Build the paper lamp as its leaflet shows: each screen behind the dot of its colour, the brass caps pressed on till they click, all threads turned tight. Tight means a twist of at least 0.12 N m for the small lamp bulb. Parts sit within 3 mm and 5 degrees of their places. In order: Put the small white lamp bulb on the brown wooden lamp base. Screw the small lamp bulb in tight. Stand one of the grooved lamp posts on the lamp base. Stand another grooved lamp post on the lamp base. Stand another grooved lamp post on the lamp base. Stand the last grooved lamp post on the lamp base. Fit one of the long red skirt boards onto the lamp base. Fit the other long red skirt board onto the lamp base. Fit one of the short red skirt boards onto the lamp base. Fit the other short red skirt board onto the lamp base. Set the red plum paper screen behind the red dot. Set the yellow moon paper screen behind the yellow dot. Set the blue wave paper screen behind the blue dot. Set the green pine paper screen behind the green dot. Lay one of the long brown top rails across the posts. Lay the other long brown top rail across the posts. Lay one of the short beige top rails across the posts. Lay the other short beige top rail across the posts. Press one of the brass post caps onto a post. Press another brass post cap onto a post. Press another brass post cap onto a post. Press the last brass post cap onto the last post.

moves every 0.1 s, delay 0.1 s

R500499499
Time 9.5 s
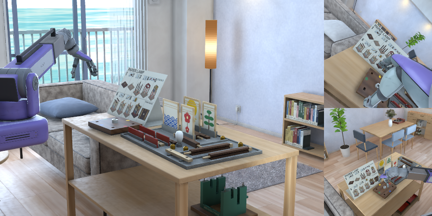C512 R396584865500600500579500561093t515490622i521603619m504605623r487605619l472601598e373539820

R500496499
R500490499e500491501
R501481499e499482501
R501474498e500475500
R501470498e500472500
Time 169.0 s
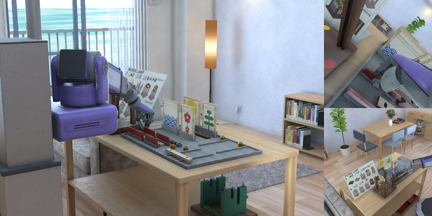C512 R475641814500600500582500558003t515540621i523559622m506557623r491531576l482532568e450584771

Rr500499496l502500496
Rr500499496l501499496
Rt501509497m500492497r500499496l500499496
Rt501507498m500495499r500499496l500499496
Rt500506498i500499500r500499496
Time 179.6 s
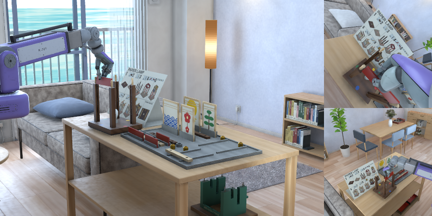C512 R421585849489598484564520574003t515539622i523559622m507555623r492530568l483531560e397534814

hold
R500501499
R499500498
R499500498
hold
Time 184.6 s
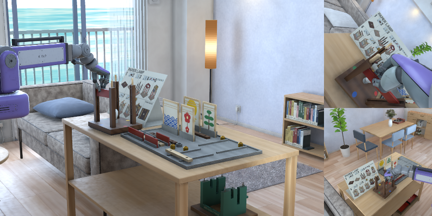C512 R420602848507600494565500576003t515539622i523559622m507555623r492530568l483531560e387551806

R500542498502500498500
R500541499
R500541498502499499500
R500538498502499499500
R500535498
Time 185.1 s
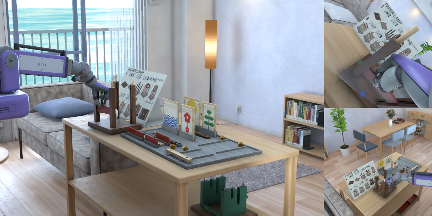C512 R420623848510599497565496576003t515539622i523559622m507555623r492530568l483531560e386569806

R500527499
R500519499
R500509499
Rt500506498i501500500m499496497
hold
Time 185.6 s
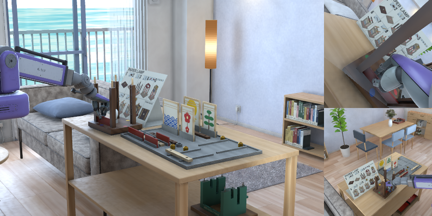C512 R420635848511599498564495577003t515539622i523559622m507555623r492530568l483531560e386579805

hold
hold
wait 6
Rt500503499m500498499l500500501
Rt501500500m500500501r500500501l500500501
Rt500499500i500501500m500501500r500500501l501500500
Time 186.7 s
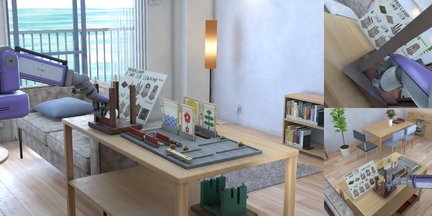C512 R420635848510599498564495577003t515539622i524560622m506556622r492530568l483531560e386579805

Rt500499500r500500499l501500500
Rt500499500i500502500m500501499r500500499
Rt500499500m500502500
Rt500495500i500505501m500505500l500500501
Rt500494499m500506500r499500503l500500504
Ri500502500l500499505
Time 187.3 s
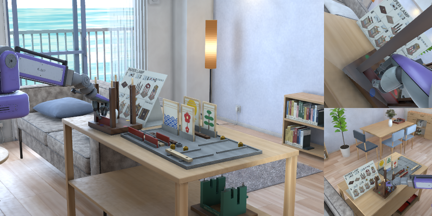C512 R419635848510599498564495577009t515536622i524563623m506559622r492530568l483531560e386579805

Ri500499500r499500503l500501507
Rr500501503
Rr500501503l500502505
Rm500500501r500501503l500502504
Rr499501503l500501502
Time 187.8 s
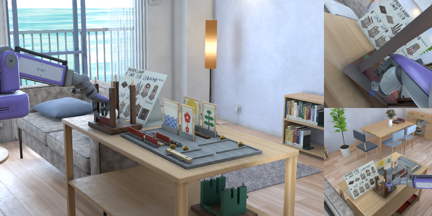C512 R419635848510599498564495577017t515532621i524564623m506563622r492531575l482531568e386579805

Rl500501502
Rr500500501
hold
R500496499
R500484499
R500469499
R500456499499501501500
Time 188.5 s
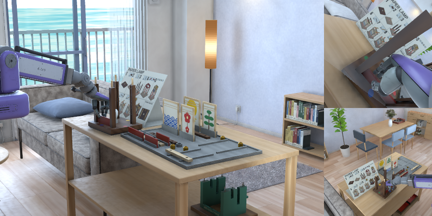C512 R419632849510599498564495576017t515532621i524564623m506563623r492532578l482532570e386577805

R501448499498500501500
R501444500498500501500
R501442499498500502500
R501441499
R501440498499500501500
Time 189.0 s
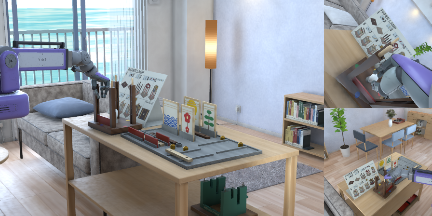C512 R420606849508600495565498576017t515532621i524564623m506563623r492532578l482532570e387557806

R505442497499501501500
R509447494t500498501i500501500m500502500
R519457488500502501500l500500501
R528467481500503502500
R538479474501504502500
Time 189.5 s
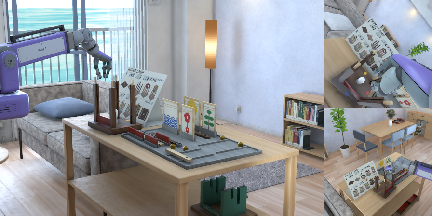C512 R424581845507600494566500575020t515530622i524564623m506565623r492532578l482532570e390535805

R543488469501504502500
R543499466501505502500
R540508465501505502500
R535521467502505501500
R530532468502505500500
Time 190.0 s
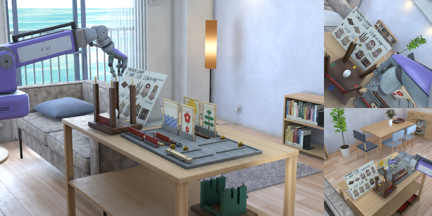C512 R444579831502600496572502570020t515530622i524565623m506565623r492531578l481532570e406532795

R525542470501505500500
R522547471501505500500
R519549472501505500500
R518550472501505500500
R517549473501504500500
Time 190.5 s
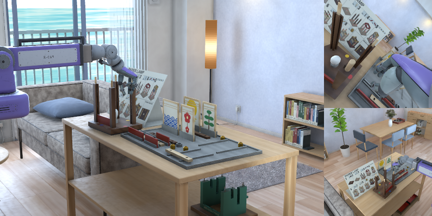C512 R456601817501600498577500564020t515530622i524565623m506565623r492531578l481532570e416548783

R516549473501504500500
R514548473501504500500
R512545476501504500500
R509540482500503500500
R506534487500502500500
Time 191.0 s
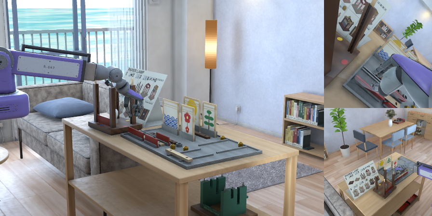C512 R463625805500600500581500559020t515530622i524565623m506565623r492531578l481532570e421568774

R503520493
hold
hold
R499499500
hold
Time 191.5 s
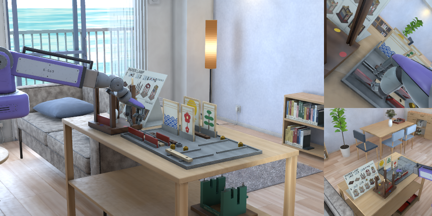C512 R464632803500600500582500558020t515530622i524565623m506565623r492531578l481532570e423576772

hold
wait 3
R500509498
R500518498
R500522498
R499520499
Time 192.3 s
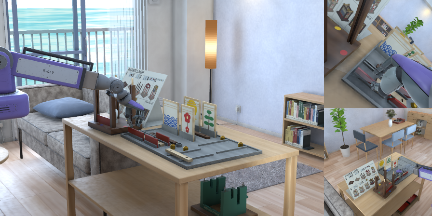C512 R464636803500600500582500558020t515530622i524565623m506565623r492531578l481532570e423578772

R499512499
hold
hold
R500499500t500503500i500496500m500497500
Rt500507500i500493499m500494500
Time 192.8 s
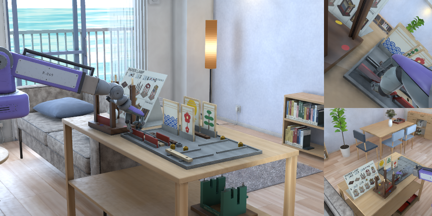C512 R464641802500600500582500558020t515530622i524565623m506565623r492531578l481532570e423583772

Rm500494500
Rt500506500i499495499m500494500
Rt500505500i500495499m500494500
Rt500505500i500495499m500494500
Rt500502499i500499500m500498499
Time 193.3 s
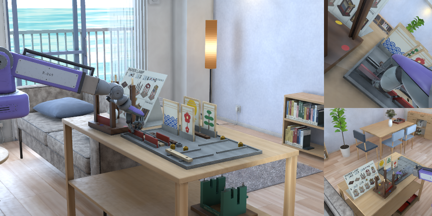C512 R464641803500600500582500558004t515537623i524556622m507556623r492531578l481532570e423583772

Rt500506497i499498500m500498498r500499499l501500499
Rt501511495i498496499m499496497r500499496l501499496
Rt501513494i498494498m499494497l502499496
Rt501512495r500499496l502499496
Rr500499496l502500496
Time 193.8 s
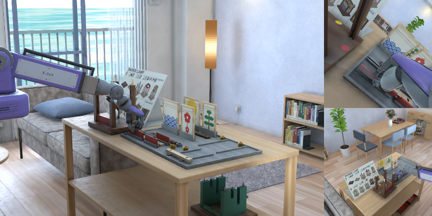C512 R464641803500600500582500558002t515539622i523556621m506555623r492531575l483531567e423583772

Rr500499496l501500496
Rr500499496l501499496
Rr500499496l501499496
Rr500499496l501500496
Rt501510497m500495498r500499496
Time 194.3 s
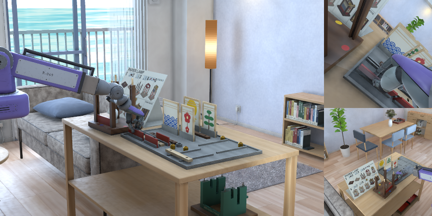C512 R464641803500600500582500558002t515539622i523556621m506555623r492529570l484530560e423583772

Rt501508497i499495499r500499496
Rm500496499r500500496l500500499
Rt501507498i500496499
Rl500500501
Rm500497498r500501499l500500502
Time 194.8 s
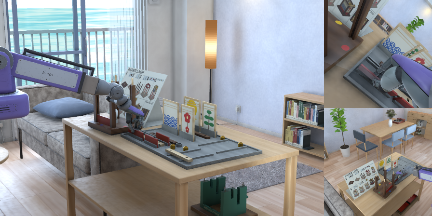C512 R464641803500600500582500558002t515538622i524556621m506555623r492528566l484531557e423583772

Ri499497499l500500503
R500497499
R499488501t500507497r499501500
R498477505m499497499l501500502
R496468511501500499500
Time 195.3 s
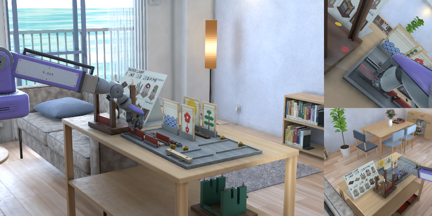C512 R464639803500600500582500558002t515538622i523556621m507555623r492529567l483531559e423582772

R495463516501499498500t501507498
R492459521501499498500
R491456525501498498500
R490454528501498498500
R490453529501498497500
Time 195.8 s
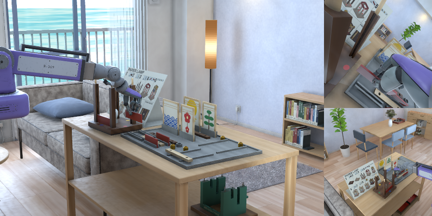C512 R461619813503600501581497559002t515538622i523556621m506555623r492530567l483530559e419568778

R490452529502499497500
R490452529502499497500
R490453529502498498500
R490453529501498498500
R490452529501498498500
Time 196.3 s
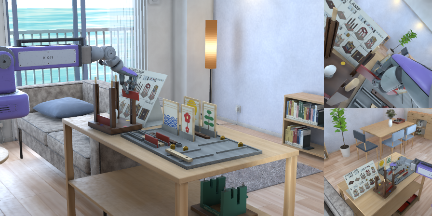C512 R456596828507600504579492561002t515538622i523556621m506555623r492530567l483530559e414550788

R490453530502498497500
R489454531502498497500
R489458533502498497500
R488466536502498497500
R487474539503498497500
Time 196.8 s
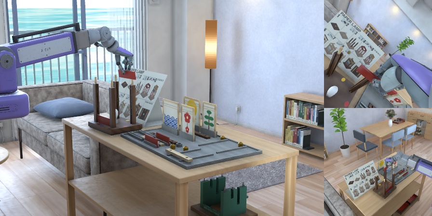C512 R451574843512599506577487563002t515538622i523556621m506555623r492530567l483530559e409533801

R486486539502498497500
R487496535502498497500
R490505528502498498500
R494510519502498498500
R497509509
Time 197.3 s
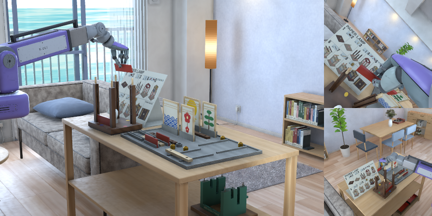C512 R445571861516598509574482565002t515538622i523556621m506555623r492530567l483530559e404530815

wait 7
R500499498
hold
hold
R500503498499502501500
R500509499499504501500
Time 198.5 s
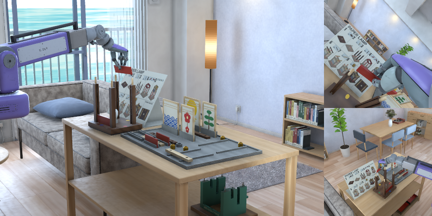C512 R445573862517598510573481565002t515538622i523556621m506555623r492530567l483530559e403532816

R500517499499504501500
R500522499499503501500
R500522499
R500518499
R500510498
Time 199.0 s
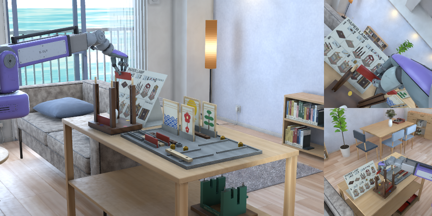C512 R445581862516599507577483562002t515538622i523556621m506555623r492530567l483530559e403539818

R500503498
hold
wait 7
R501499499
R502500499
hold
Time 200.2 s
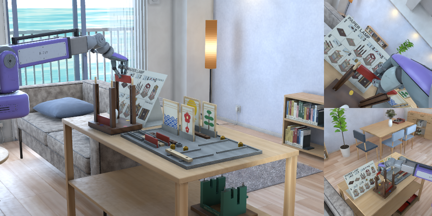C512 R445584863516599507577483562002t515538622i523556621m506555623r492530567l483530559e403541818

R500501499
hold
hold
R499499498
R499499497
